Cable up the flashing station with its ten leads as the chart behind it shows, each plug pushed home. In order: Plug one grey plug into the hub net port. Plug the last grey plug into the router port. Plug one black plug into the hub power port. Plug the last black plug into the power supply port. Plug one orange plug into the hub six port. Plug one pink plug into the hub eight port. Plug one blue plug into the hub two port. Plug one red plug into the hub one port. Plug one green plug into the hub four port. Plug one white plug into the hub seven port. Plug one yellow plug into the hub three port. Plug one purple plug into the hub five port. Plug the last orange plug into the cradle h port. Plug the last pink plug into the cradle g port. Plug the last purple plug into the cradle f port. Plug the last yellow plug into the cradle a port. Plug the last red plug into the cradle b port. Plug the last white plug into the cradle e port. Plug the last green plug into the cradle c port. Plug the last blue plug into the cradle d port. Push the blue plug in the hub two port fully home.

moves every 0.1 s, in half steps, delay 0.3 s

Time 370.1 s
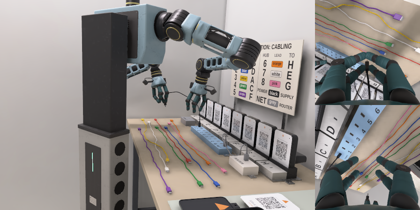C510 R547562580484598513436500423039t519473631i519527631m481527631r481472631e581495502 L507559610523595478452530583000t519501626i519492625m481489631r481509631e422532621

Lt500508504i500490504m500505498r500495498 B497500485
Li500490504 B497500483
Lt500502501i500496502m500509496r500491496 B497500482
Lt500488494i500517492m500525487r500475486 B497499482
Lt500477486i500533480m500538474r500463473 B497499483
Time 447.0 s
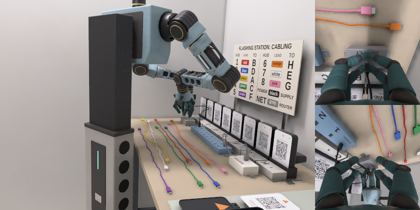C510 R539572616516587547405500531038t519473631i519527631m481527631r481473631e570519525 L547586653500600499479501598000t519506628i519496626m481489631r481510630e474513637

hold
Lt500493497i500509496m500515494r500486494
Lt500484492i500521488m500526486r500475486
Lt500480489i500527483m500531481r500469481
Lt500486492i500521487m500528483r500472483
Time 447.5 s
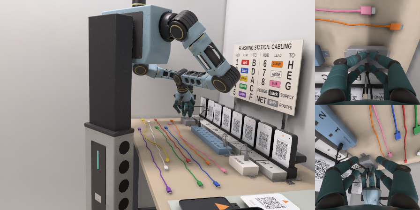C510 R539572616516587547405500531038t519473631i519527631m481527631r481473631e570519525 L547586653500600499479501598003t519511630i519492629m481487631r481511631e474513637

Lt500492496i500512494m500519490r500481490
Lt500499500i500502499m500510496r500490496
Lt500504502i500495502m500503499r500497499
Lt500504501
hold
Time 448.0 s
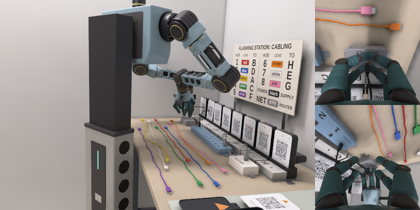C510 R539572616516587547405500531038t519473631i519527631m481527631r481473631e570519525 L547586653500600499479501598000t519506629i519496627m481489631r481510631e474513637

Lt500493496i500510495m500516493r500485493
Lt500484492i500522487m500527485r500473485
Lt500481490i500526483m500531481r500469480
Lt500486493i500520488m500527484r500473484
Lt500493497i500511494m500518491r500481490
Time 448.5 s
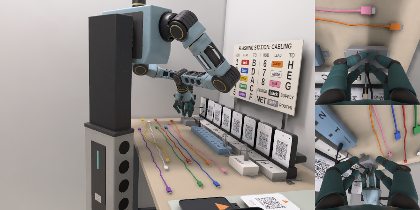C510 R539572616516587547405500531038t519473631i519527631m481527631r481473631e570519525 L547586653500600499479501598000t519509629i519493628m481488631r481511631e474513637

Lt500499500i500501499m500509496r500491496
Lt500504502i500495502m500503499r500497499
hold
hold
Lt500492496i500511494m500517492r500483492
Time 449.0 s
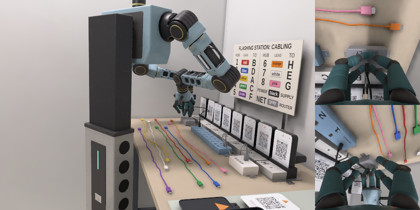C510 R539572616516587547405500531038t519473631i519527631m481527631r481473631e570519525 L547586653500600499479501598000t519507628i519495627m481488631r481510631e474513637

Lt500483491i500523486m500528484r500473484
Lt500481489i500526483m500531480r500469480
Lt500487493i500518489m500526485r500475485
L497500497499500499500t500494498i500509496m500517492r500484492
Lt500501501i500500501m500507497r500493497
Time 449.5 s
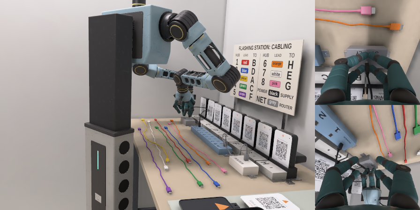C510 R539572616516587547405500531038t519473631i519527631m481527631r481473631e570519525 L547586653500600499479501598000t519507628i519496627m481488631r481510631e474513637

Lt500504502i500496502m500503499r500497499
Li500496502
L497500500i500497501
Lt500492496i500510495m500516493r500484493
L499500499t500481489i500526483m500530482r500470481
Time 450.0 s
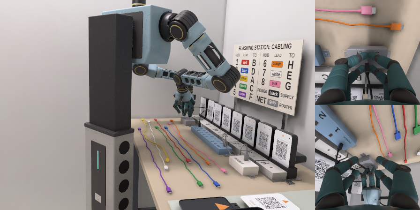C510 R539572616516587547405500531038t519473631i519527631m481527631r481473631e570519525 L547586653501600499479501598000t519508629i519494628m481488631r481511631e474513637

Lt500475484i500534474m500539472r500462471
Lt500482489i500526481m500533478r500467477
Lt500488494i500518489m500526486r500475486
Lt500495498i500509495m500517492r500483492
Lt500501501i500499500m500508497r500493497
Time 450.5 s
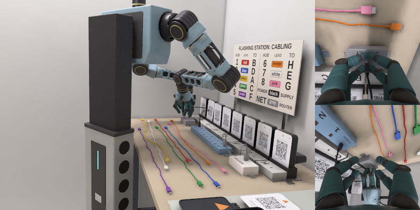C510 R539572616516587547405500531038t519473631i519527631m481527631r481473631e570519525 L547586653501600499479501598000t519506628i519496627m481489630r481509630e474513637

Lt500504502i500495502m500503499r500497499
Li500495502
Li500497501
Lt500492496i500512494m500518492r500483492
Lt500481489i500527482m500532481r500469481
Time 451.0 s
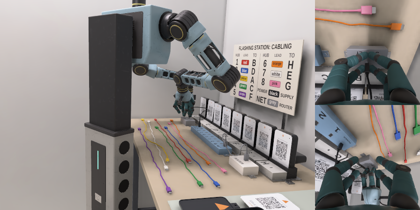C510 R539572616516587547405500531038t519473631i519527631m481527631r481473631e570519525 L547586653501600499479501598000t519508629i519494628m481488631r481511631e474513637

Lt500476484i500533474m500539471r500462471
Lt500482489i500526481m500534477r500466477
Lt500488493i500518488m500526484r500474484
Lt500495497i500509495m500518491r500482491
Lt500501500i500499500m500509496r500491496
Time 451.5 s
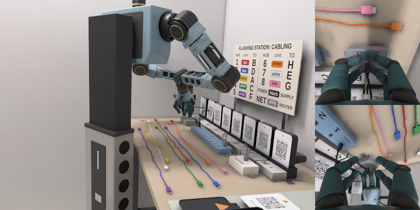C510 R539572616516587547405500531038t519473631i519527631m481527631r481473631e570519525 L547586653501600499479501598000t519506628i519496626m481489631r481510630e474513637

Lt500504502i500494503m500503499r500497499
Lt500504502
Li500496502
Lt500490495i500515492m500521490r500480490
Lt500478487i500529479m500534478r500466477
Lt500475484i500533474m500539471r500462471
Lt500482489i500525481m500534476r500466476
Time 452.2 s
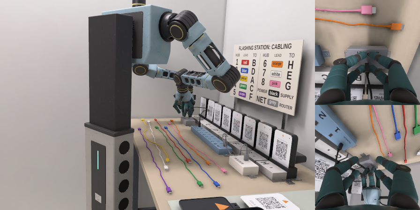C510 R539572616516587547405500531038t519473631i519527631m481527631r481473631e570519525 L547586653501600499479501598003t519511630i519491629m481488631r481511631e474513637

Lt500488494i500517489m500526484r500474484
Lt500495498i500508495m500518491r500482491
Lt500501501i500499500m500508496r500491496
Lt500505502i500494503m500503499r500497499
hold
Lt500502501i500497501m500506498r500495498
Lt500488495i500516491m500522489r500478489
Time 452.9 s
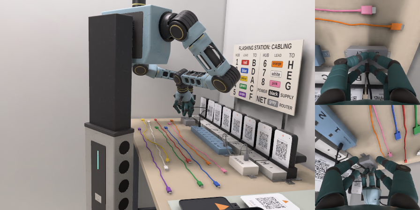C510 R539572616516587547405500531038t519473631i519527631m481527631r481473631e570519525 L547586653501600499479501598000t519508628i519495627m481488631r481510630e474513637

Lt500478487i500530478m500535477r500465476
Lt500477485i500532475m500538472r500462471
Lt500485491i500522485m500531480r500469480
Lt500491495i500513492m500523487r500477487
Lt500498499i500504498m500514493r500486493
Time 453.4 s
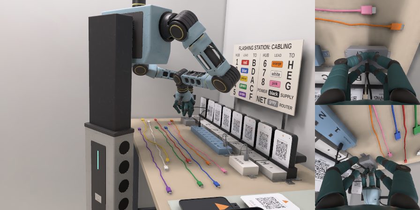C510 R539572616516587547405500531038t519473631i519527631m481527631r481473631e570519525 L547586653501600499479501598000t519506628i519496626m481489630r481509630e474513637

Lt500504502i500495502m500505498r500496498
Lt500505502i500493503m500503499r500497499
Lm500504499
Lt500495498i500507497m500514494r500486494
Lt500482491i500524486m500529484r500471483
Lt500475484i500534474m500539472r500461471
Lt500480488i500527480m500536475r500464474
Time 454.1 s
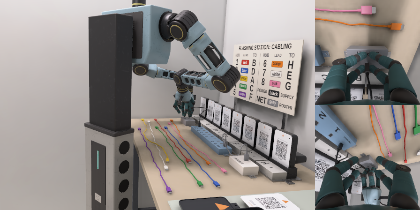C510 R539572616516587547405500531038t519473631i519527631m481527631r481473631e570519525 L547586653501600499479501598004t519511630i519491628m481488631r481511631e474513637

Lt500487493i500519487m500529483r500471482
Lt500493497i500511494m500520490r500479489
Lt500499500i500502499m500511495r500488495
Lt500505502i500493503m500503499r500497499
Lt500505502
hold
Lt500491496i500513494m500519491r500481491
Lt500479488i500528481m500532479r500467478
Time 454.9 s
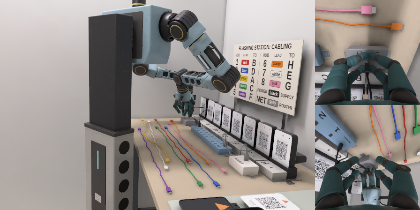C510 R539572616516587547405500531038t519473631i519527631m481527631r481473631e570519525 L547586653501600499479501598000t519509629i519493627m481488631r481511631e474513637

Lt500475484i500534474m500538471r500461470
Lt500482489i500525482m500534477r500466476
Lt500497499i500507497m500529482r500471481
Lt500516504i500483505
hold
Lt500512503i500484504
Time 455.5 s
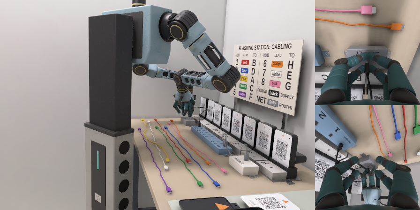C510 R539572616516587547405500531038t519473631i519527631m481527631r481473631e570519525 L547586653501600499479501598000t519506627i519497626m481489630r481510630e474513637

hold
hold
hold
Lt500501500
Li500499500
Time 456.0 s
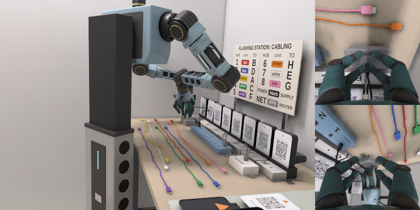C510 R539572616516587547405500531038t519473631i519527631m481527631r481473631e570519525 L547586653501600499479501598025t519521631i519480631m481489630r481510631e474513637

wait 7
L496496499
L496494499
L496492499500500497500
L494490500503500494500
L489488503505500486500
L483488506509500476500
L479488508512502470500
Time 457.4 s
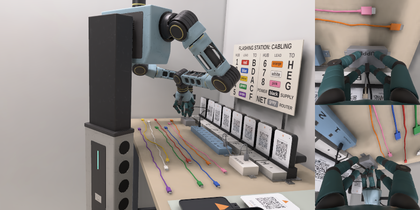C510 R539572616516587547405500531038t519473631i519527631m481527631r481473631e570519525 L547586653501600499479501598027t519522632i519479631m481489630r481510631e473513637

L478490506513502468500
L483494503509502476500
L489498500507500484500
hold
hold
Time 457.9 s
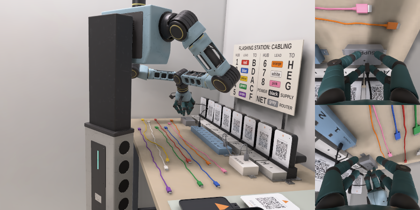C510 R539572616516587547405500531038t519473631i519527631m481527631r481473631e570519525 L544583655518598506479498598027t519522632i519479631m481489630r481510631e461518641

L499500499
hold
L497500500
hold
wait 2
Lt500509499i500490500
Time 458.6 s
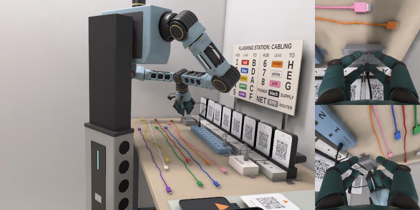C510 R539572616516587547405500531038t519473631i519527631m481527631r481473631e570519525 L543583655523597508479497598027t519522632i519479631m481489630r481510631e456520642

Lt500525500i500483502
Lt500527501i500483501
Lt500521501i500483500
Lt500515500i500486500
Lt500513499i500489500
Lt500512499i500492500
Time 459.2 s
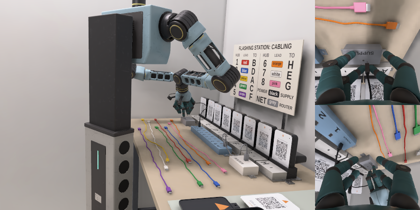C510 R539572616516587547405500531038t519473631i519527631m481527631r481473631e570519525 L543584655522597508479497598066t519546632i519464632m481489630r481510631e456520642

Lt500512498i500493500
Li500494500
hold
hold
hold
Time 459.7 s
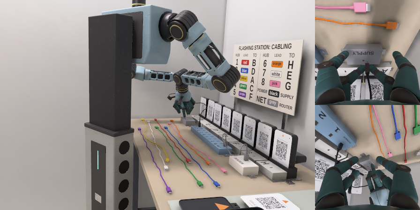C510 R539572616516587547405500531038t519473631i519527631m481527631r481473631e570519525 L543584655522597508479497598100t519566631i519449632m481489630r481510631e456520642

L500500497
L501502496
L505502494
L507502493
L510502493500500503500
L511504491
L511504491
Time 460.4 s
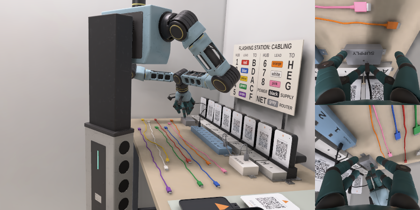C510 R539572616516587547405500531038t519473631i519527631m481527631r481473631e570519525 L544584655522597508479497598105t519568630i519447632m481489630r481510631e456520642

L510504493501500501500
L507504493
L504506496
L501508496
L500510497
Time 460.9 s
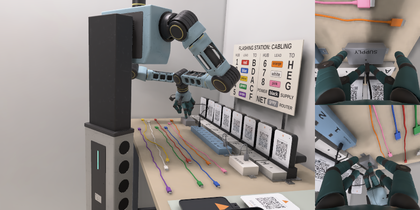C510 R539572616516587547405500531038t519473631i519527631m481527631r481473631e570519525 L546585654521597508479497598105t519568630i519446632m481489630r481510631e459519640

L499510499
L499510499
L499508499
L499506499
hold
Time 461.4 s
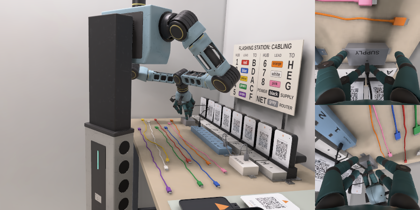C510 R539572616516587547405500531038t519473631i519527631m481527631r481473631e570519525 L547587653521598508479496598105t519568630i519446632m481489630r481510631e460519640

hold
hold
hold
L499504499
L499506499
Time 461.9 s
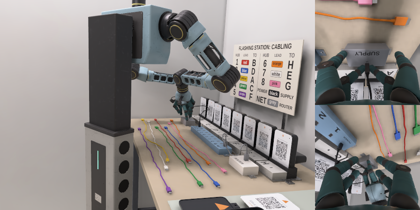C510 R539572616516587547405500531038t519473631i519527631m481527631r481473631e570519525 L547588653521597508479496598105t519568630i519446632m481489630r481510630e461520639

L497510497
L497512497
L497516497i500495500
L499518499i500496500
L499520499i500497501
